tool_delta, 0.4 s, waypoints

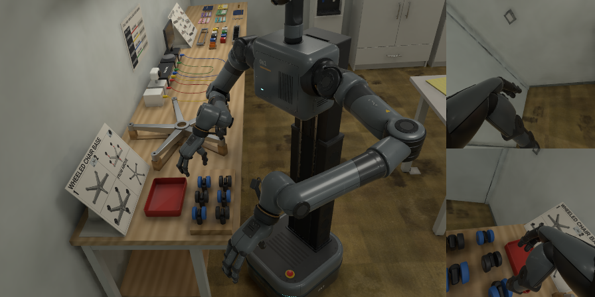R -188 872 1049, 4 100 3, -84 5 -54, 68, tips 16 5 123, 27 89 125, 6 89 124, -13 41 67. L -13 787 563, 0 100 0, 81 0 59, 96, tips 17 13 122, 29 -106 123, 6 -107 125, -18 -107 121. Base. Camera 1032, -5 60 80, 100 9 0

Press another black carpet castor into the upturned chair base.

R523509543494507553500t500500500i500500500m500500500r500500500 L499500500 B500500500
